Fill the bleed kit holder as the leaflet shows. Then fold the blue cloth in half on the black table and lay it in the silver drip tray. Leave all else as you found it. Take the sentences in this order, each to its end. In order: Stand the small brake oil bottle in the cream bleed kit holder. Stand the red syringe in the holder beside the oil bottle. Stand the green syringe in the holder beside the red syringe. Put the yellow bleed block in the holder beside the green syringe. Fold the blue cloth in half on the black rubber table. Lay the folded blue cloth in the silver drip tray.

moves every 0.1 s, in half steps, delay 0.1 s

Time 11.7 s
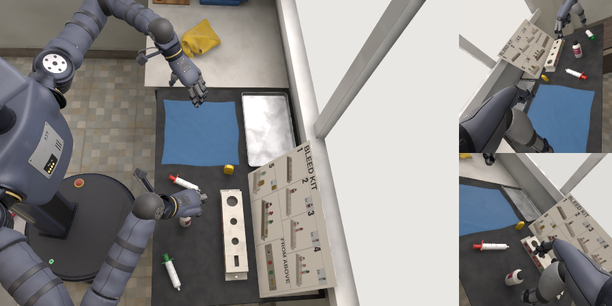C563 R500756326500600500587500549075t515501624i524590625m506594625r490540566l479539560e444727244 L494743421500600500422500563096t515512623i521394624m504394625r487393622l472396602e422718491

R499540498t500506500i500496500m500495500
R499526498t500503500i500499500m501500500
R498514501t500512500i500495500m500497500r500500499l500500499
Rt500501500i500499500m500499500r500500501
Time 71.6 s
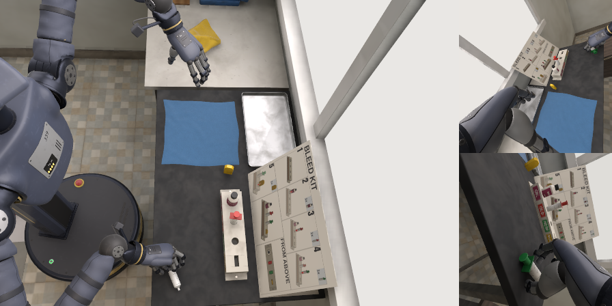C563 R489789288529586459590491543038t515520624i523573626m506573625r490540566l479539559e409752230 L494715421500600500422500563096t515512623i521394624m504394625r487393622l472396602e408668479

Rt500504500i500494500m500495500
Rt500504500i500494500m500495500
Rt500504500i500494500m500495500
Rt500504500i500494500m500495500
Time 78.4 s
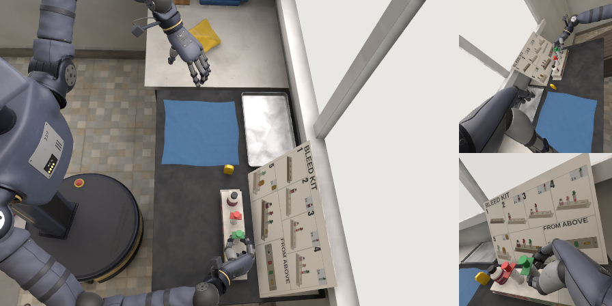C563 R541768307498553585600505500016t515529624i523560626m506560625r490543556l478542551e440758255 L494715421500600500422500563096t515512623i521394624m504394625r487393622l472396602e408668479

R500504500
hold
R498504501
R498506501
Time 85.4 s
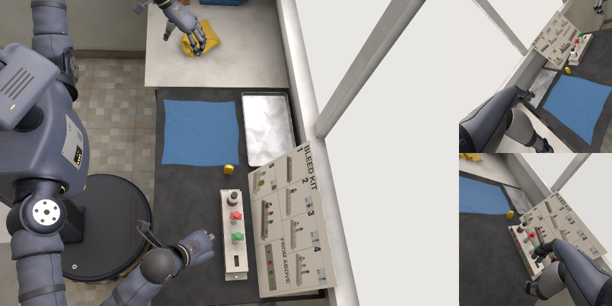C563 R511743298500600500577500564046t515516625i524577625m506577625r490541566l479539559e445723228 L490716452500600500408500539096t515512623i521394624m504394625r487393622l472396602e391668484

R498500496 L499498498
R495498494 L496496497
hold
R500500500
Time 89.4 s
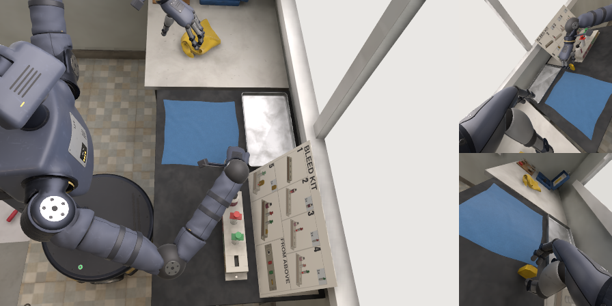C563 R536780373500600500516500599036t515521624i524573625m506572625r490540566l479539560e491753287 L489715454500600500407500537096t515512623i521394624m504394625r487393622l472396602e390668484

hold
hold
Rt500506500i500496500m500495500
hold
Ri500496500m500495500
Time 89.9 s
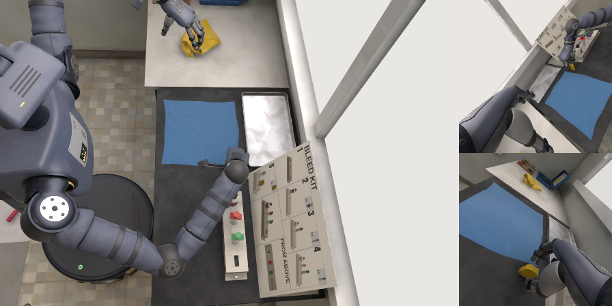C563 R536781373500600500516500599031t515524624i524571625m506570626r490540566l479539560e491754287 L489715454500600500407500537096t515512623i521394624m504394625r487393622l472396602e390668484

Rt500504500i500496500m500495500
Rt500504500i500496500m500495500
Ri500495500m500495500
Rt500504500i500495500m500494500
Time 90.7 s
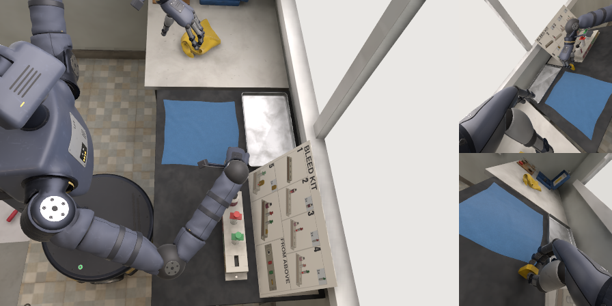C563 R536781373500600500516500599010t516533625i524560625m506558626r490540566l479539560e491754287 L489715454500600500407500537096t515512623i521394624m504394625r487393622l472396602e390668484

Rt499500500i500495500m500500499
Rt500505498i500499499m500496498
Rt501512496i499497498m500493497r500500498l500501498
Rt502519494i498495497m499490496r500500497l501500497
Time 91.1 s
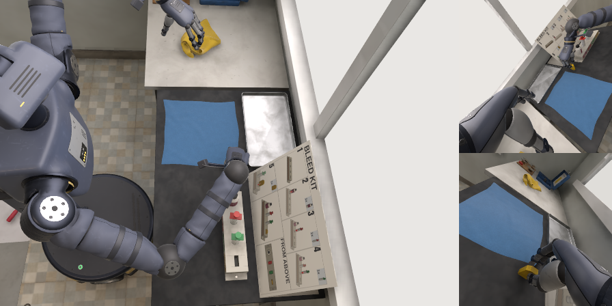C563 R536780373500600500516500599009t515533625i524557625m507556626r490540566l479539560e491754287 L489715454500600500407500537096t515512623i521394624m504394625r487393622l472396602e390668484

Rt502519494i498493498l501501497
Ri499492497r500500497l501501497
Rm499490495r500500497
R500488500t501517494l500500498
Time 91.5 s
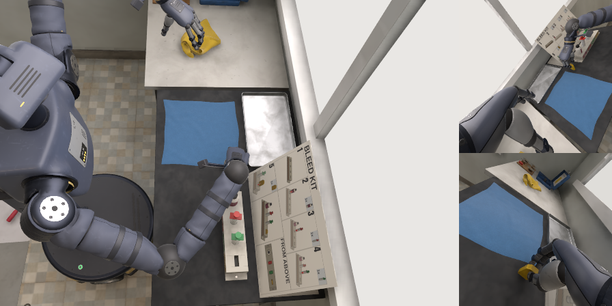C563 R536781373500600500516500599007t516535624i524557625m506556626r490540562l479540556e491754287 L489715454500600500407500537096t515512623i521394624m504394625r487393622l472396602e390668484

R499464498r500500497l500500498
R499438494500504500500
R501420484500508500500r500501497l500501498e516458486
R503412465500516500500e511456473
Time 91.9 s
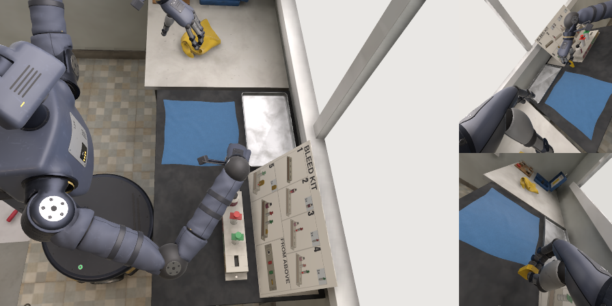C563 R536768371500600500519500598007t515535624i524557625m506556626r490540559l479540553e493748286 L489715454500600500407500537096t515512623i521394624m504394625r487393622l472396602e390668484

R506412446500526500500
R506416433500532500500r500501498l500501498
R506420429500534500500
R506434429500534500500
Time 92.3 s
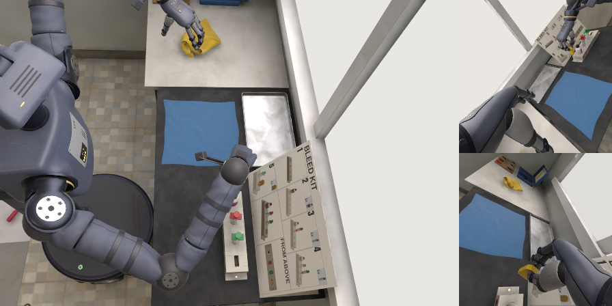C563 R537752360500600500537500593007t515535624i524557625m506556626r490541557l478542552e493742279 L489715454500600500407500537096t515512623i521394624m504394625r487393622l472396602e390668484

R505454427498536501500r500502499
R506472424499536503500
R508488423500536500500
R508498423500538500500
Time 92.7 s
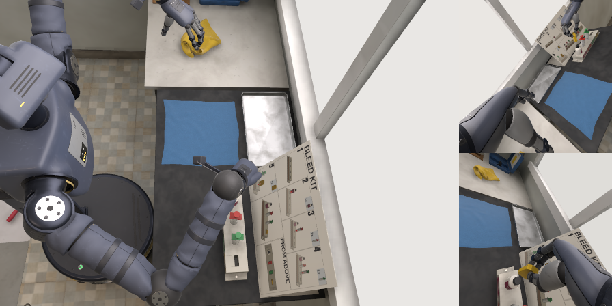C563 R538743343500600500561500579007t515535624i524557625m506556626r490543556l478542551e490737268 L489715454500600500407500537096t515512623i521394624m504394625r487393622l472396602e390668484

R505500422500538500500
R506500424500536500500
R506500424498536501500
R506500424498536501500
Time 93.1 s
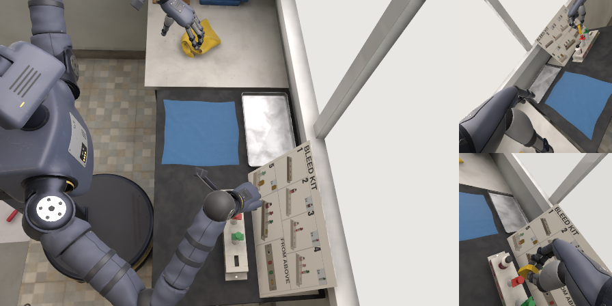C563 R539743326500600500581500558007t515535624i524557625m506556626r490543556l478542551e482736256 L489715454500600500407500537096t515512623i521394624m504394625r487393622l472396602e390668484

R506500424500538500500
R506500424500538500500
R508500423498536501500
R506508424498536501500
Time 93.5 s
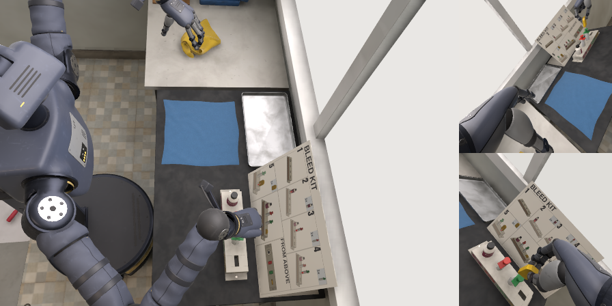C563 R540743309500600500595500532007t515535624i524557625m506556626r490543556l478542551e474734247 L489715454500600500407500537096t515512623i521394624m504394625r487393622l472396602e390668484

R507520426500536500500
R505544440500528500500e458496467
R503574463500518500500
R501584484
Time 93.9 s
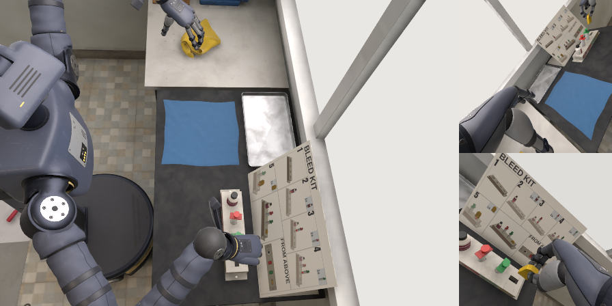C563 R542750294500600500600500509007t515535624i524557625m505556626r490543556l478542551e466733240 L489715454500600500407500537096t515512623i521394624m504394625r487393622l472396602e390668484

R502578495498502501500
R500562500
R498546501
R497528499
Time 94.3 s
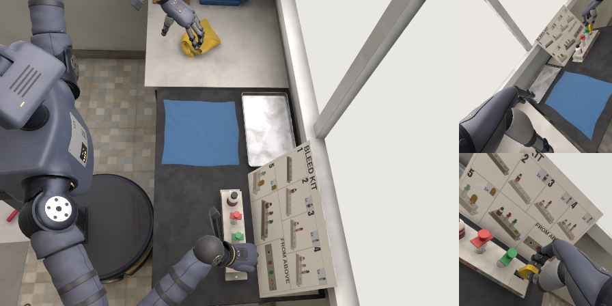C563 R542766293499600500600501507007t515535624i524557625m506556626r490543556l478542551e461736238 L489715454500600500407500537096t515512623i521394624m504394625r487393622l472396602e390668484

R500514500
R500506500
hold
R500500500
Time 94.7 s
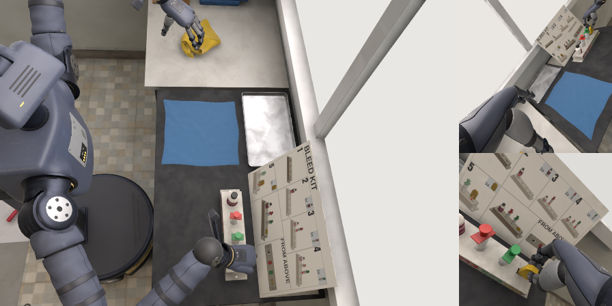C563 R542769293499600500600501507007t515535624i524557625m505556626r490543556l478542551e460737237 L489715454500600500407500537096t515512623i521394624m504394625r487393622l472396602e390668484

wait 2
R501500502499496498500
R503500501498492496500
R502500499498490496500
R502502499499490498500
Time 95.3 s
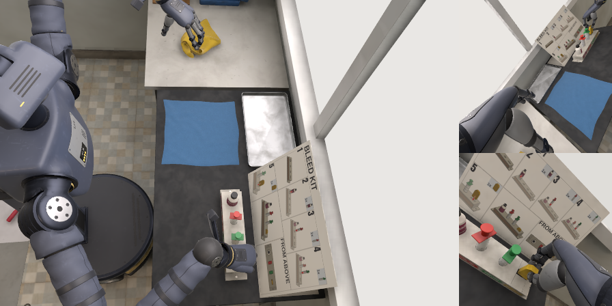C563 R542769293501600499599499510007t515535624i524557625m505556626r490543556l478542551e459737237 L489715454500600500407500537096t515512623i521394624m504394625r487393622l472396602e390668484

hold
R500504500
hold
hold
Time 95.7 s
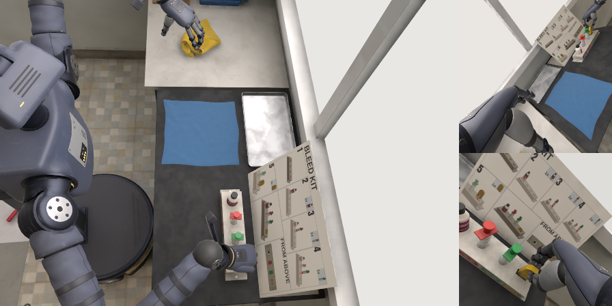C563 R542770293502600499599499515007t515535624i524557625m505556626r490543556l478542551e459737237 L489715454500600500407500537096t515512623i521394624m504394625r487393622l472396602e390668484

hold
R501500502500498500500
R501500502500496500500
R498502501500496500500
R498504501
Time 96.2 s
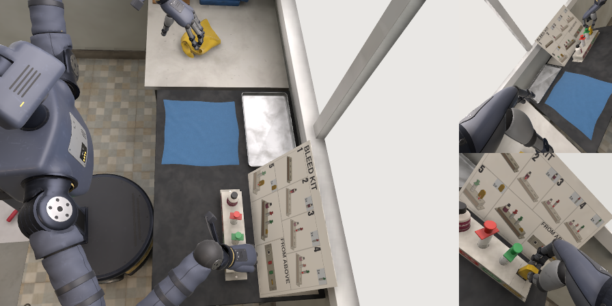C563 R542770294502600499599499516007t515535624i524557625m505556626r490543556l478542551e459737237 L489715454500600500407500537096t515512623i521394624m504394625r487393622l472396602e390668484

R500506500
R500508500
R500508500
R500514500
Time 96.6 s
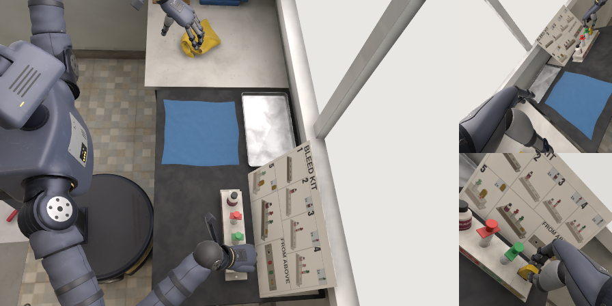C563 R542771294502600499599498517007t515534624i524557625m505555625r490543556l478542551e458737237 L489715454500600500407500537096t515512623i521394624m504394625r487393622l472396602e390668484

R500518500t500517494i498492497m500491496
R502500499500500500500
R502500499
hold
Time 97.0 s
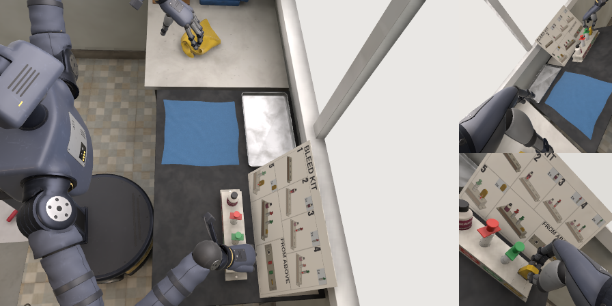C563 R542771294502600499599498517007t515534624i523557625m506555625r490543556l478542551e458737237 L488715454500600500407500537096t515512623i521394624m504394625r487393622l472396602e390668484

hold
hold
hold
R500498500
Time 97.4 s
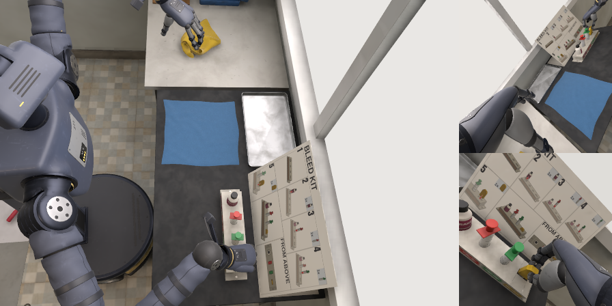C563 R542771294502600499599498517007t515534624i523557625m506555626r490543556l478542551e458737237 L489715454500600500407500537096t515512623i521394624m504394625r487393622l472396602e390668484

R500494500
R500494500
hold
R500498500
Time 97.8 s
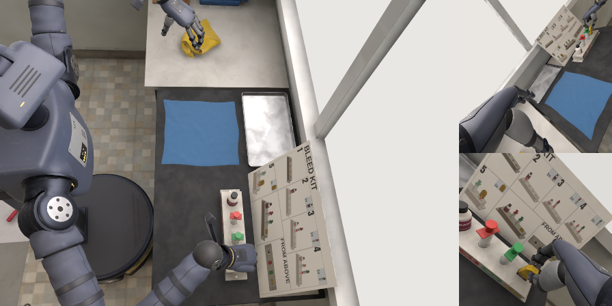C563 R542770294502600499599498517007t515534624i523557625m506556626r490543556l478542551e458737236 L489715454500600500407500537096t515512623i521394624m504394625r487393622l472396602e390668484

hold
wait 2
R500498500499504503500
R500500500498508505500
R500502500
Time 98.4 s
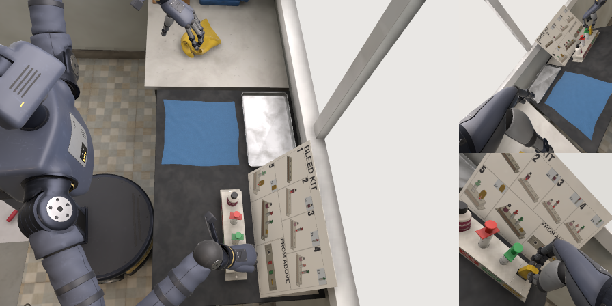C563 R542770293501600499599499516007t515534624i523557625m506556626r490543556l478542551e459737237 L489715454500600500407500537096t515512623i521394624m504394625r487393622l472396602e390668484

R500504500
R499506498
R499508498
R500508500
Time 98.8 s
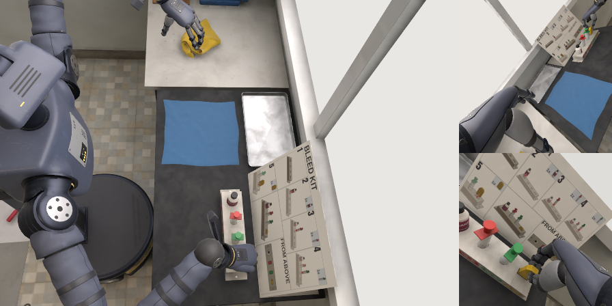C563 R542771293500600498599501513007t515534624i523557625m506556626r490543556l478542551e459738237 L489715454500600500407500537096t515512623i521394624m504394625r487393622l472396602e390668484

R500510500
R500512500t502518494
R500512500
R500510500
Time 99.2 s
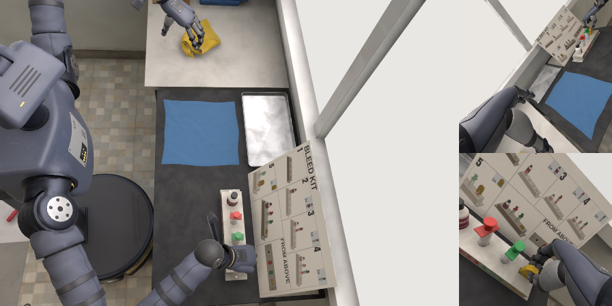C563 R542773293500600498599501513007t515534624i523557625m506556626r490543556l478542551e459738237 L489715454500600500407500537096t515512623i521394624m504394625r487393622l472396602e390668484

R500510500
R498510501
R498510501
R500512500
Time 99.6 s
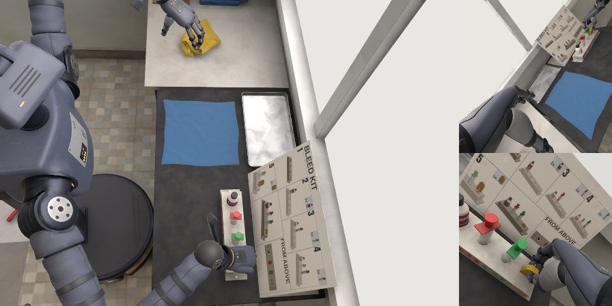C563 R542775293500600498599500513007t515534624i523557625m506556626r490543556l478542551e459739237 L489715454500600500407500537096t515512623i521394624m504394625r487393622l472396602e390668484

R500512500
R500510500
R500510500
R500510500
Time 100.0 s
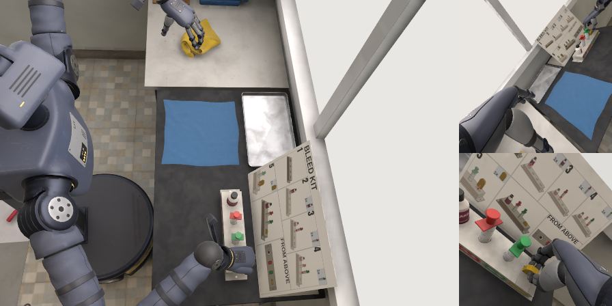C563 R542778293500600498599500513007t515534624i523557625m506556626r490543556l478542551e458740237 L489715454500600500407500537096t515512623i521394624m504394625r487393622l472396602e390668484

R500510500
hold
R498506501
R500506500
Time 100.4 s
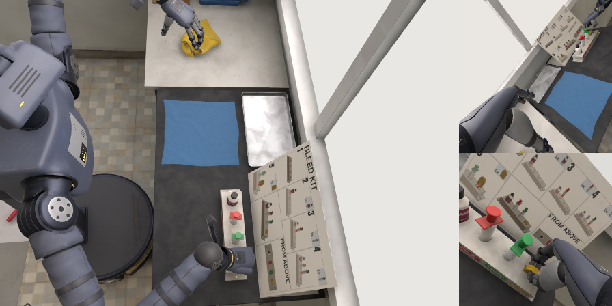C563 R542779293500600498599500513007t515534624i523557625m506555626r490543556l478542551e458740237 L489715454500600500407500537096t515512623i521394624m504394625r487393622l472396602e390668484

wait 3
Lr500504501
Li501500500m501500500r500524499l501512505
Li502500500m502500500r501558481l504543504
Lr502560455l507563481
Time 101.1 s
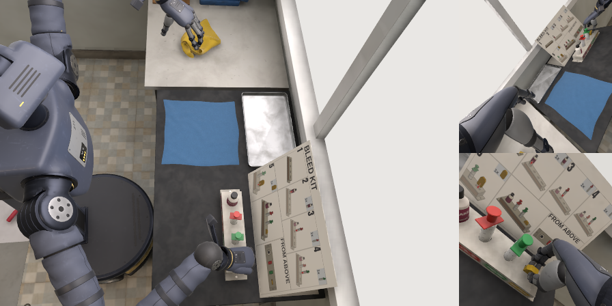C563 R542779293500600498599500513007t515534624i523557625m506555626r490543556l478542551e458740237 L489715454500600500407500537096t515512623i521394624m504394625r488400622l472398603e390668484

Li502500500r503539449l506551456
Ll503524456
Lr501501488l500502475
Ll500499494
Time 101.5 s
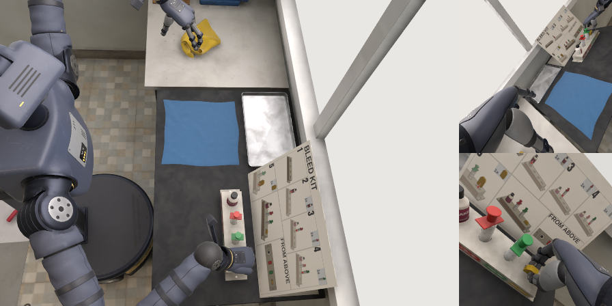C563 R542779293500600498599500513007t515534624i523557625m506555626r490543556l478542551e458740237 L489715454500600500407500537096t515512623i524395624m506394625r490460572l479463569e390668484

R500500500 Lr500500496l500499497
hold
hold
hold
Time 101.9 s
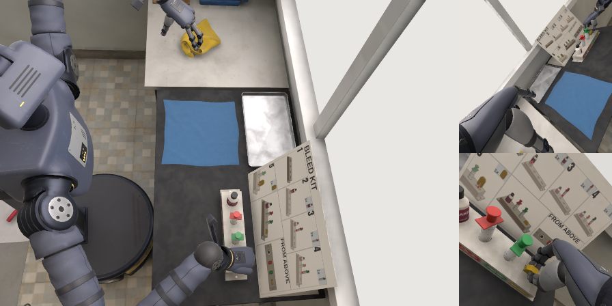C563 R542779293500600498599500513007t515534624i523557625m506555626r490543556l478542551e458740237 L489715454500600500407500537096t515512623i524395624m506394625r490460566l478461560e390668484

hold
R500504500t501510497i499496499m500495498 L494514501t500493501i500510501m500508500
R500506500t500501500i500499500m500499500 L489528501t500488501i500515501m500512500
Rt500499500i500501500m500501500 L487534500500498500500t500488501i500514500m500512500
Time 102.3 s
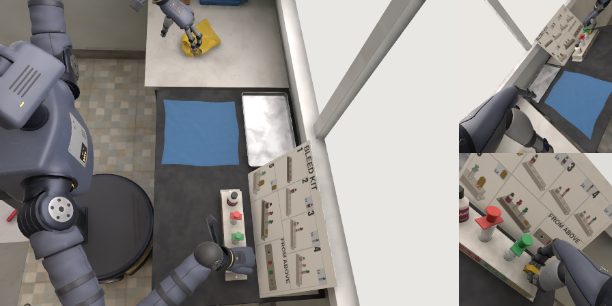C563 R542779293500600498599500513008t515533624i523557625m506556626r490543556l478542551e458740237 L487718454500600500407500537089t515506624i524404626m506401625r490460566l478461560e389669484

Rt500498500i500503500m500503500 L485536501t500487500i500511500m500512500
Rt500497500i500504500m500504500 L485536501t500487500i500512500m500512500
R500498500t500493500i500508500m500511500r500499502l500499501 L485536501499500498500t500487500i500513500m500512500
R500476500t500490499i500509500m500512499r500498504l500498504 L483538501499498498500t500488500i500512500m500512500e484510503
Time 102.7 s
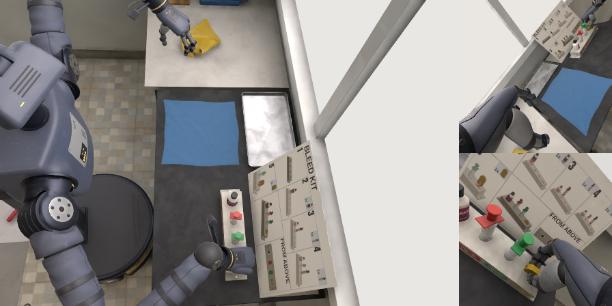C563 R542780293500600498599501513014t515531625i523560625m506559626r490543556l478542551e458740237 L485725454500600500407500536062t515492624i524417625m506414625r490460566l478461560e387672486

R497454504t500494499m500509499r500496505l501497504 L481540502t500489500i500511500m500512500
R492436511t500498500r500498506l501499505 L483538501t500490500i500505500m500512500
R484424523r500500504 L483538501t500492500i500504500m500505500
R472424544500498500500i500501500r500501503l500500502 L483538501500498500500t500498500i500502500m500504500
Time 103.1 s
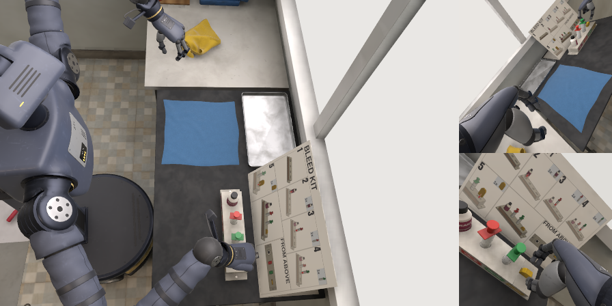C563 R541769295500600498599500513030t515524624i523568625m506570625r490540562l479539556e459738238 L481734454501600500406501535036t515479624i524429625m506428625r490460566l478461560e383675487

R460432561500496500500r500500502l500500502 L483538501t500501500i500501500m500501500
R455438568500496500500r500500502 L483538501501498497500t500493498i499505499m500506498r500499499l501500499
R454442571502496499500r500500502l500500502 L483538501t500498500i500501500m500501500r500499500e488498494
R454452575502496499500 L483540501t501492499i500504499m500504499r500500499e493496494
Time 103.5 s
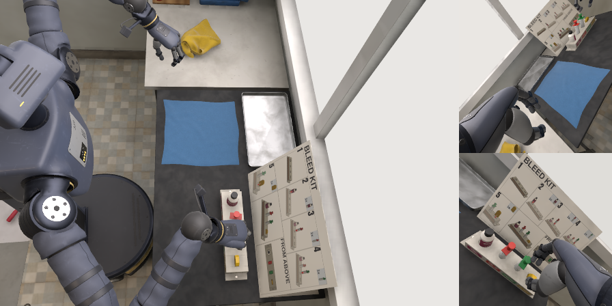C563 R531752311501600499599499516030t515524624i523569625m506570625r490540565l478539558e469737244 L477744455502600500406502534026t515474623i523433625m506433624r490460565l479461559e380676487

R454462581500496500500 L485540501t500502501i500498501m500498501r500500501e496496497
R455474588500496500500 L487538500500498500500i500498500
R454486590500496500500e557492559 L488540497
R455494592502496499500e552470553 L491540495499498498500
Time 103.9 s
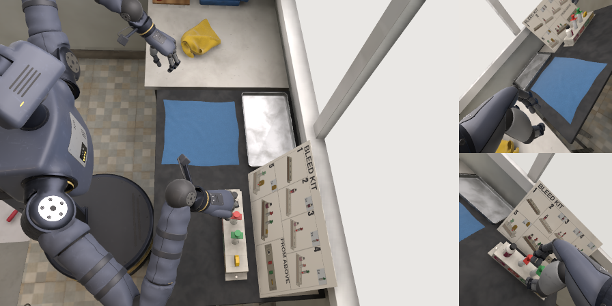C563 R522747327502600499598498519030t515524624i523569625m506570625r490541566l478539559e478738253 L474752455502600500406502533028t515475624i523431625m506431625r490460566l479461559e379675486

R455498592502496499500e550454554 L494540492
R455500592502494499500e548446559 L498538487
R455500592e547442562 L504538485500498500500
R452500589502496499500e541432567 L508538483499498498500
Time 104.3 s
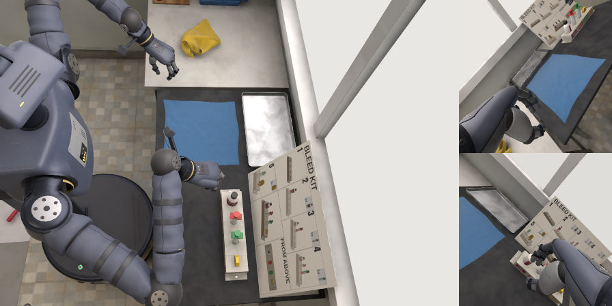C563 R513746348503600499597497522030t515524624i523569625m506570625r490541566l478539559e490729265 L473760453503600499405503532030t515475624i524431625m506431625r490460566l479461559e384673486

R447498585502494499500e536428571 L508536479e536512516
R439498582e528426578 L509532478499498498500e522550532
R434500580503496501500e522422583 L512532479
R430500575502494499500e511414588 L515532480499498498500
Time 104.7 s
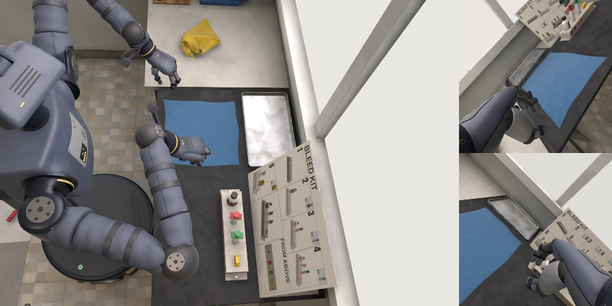C563 R500746367504600500597496525030t515524624i523569625m506570625r490541566l478539559e498713282 L475768448504600499405504531030t515475624i524431625m506431625r490460566l479461559e392676489

R429506569e508436591 L515532480499498498500
R433530560500496500500e506474592 L511534481
R444556551e502486583 L510536484
R464578532503498501500e500506560 L509536487499498498500
